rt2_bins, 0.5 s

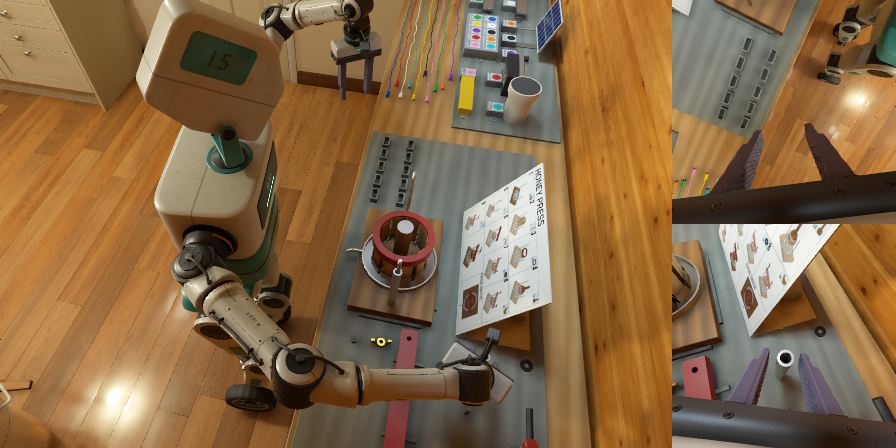R 662 -297 155, 33 47 -82, 83 -56 0, 44. L 321 410 319, 0 0 -100, -90 -43 0, 62. Base. Camera 365 -685 1178, -5 58 -81, 100 9 0

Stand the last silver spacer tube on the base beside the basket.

0 128 128 133 128 128 128 254 128 128 128 128 128 128 131 128 128 128
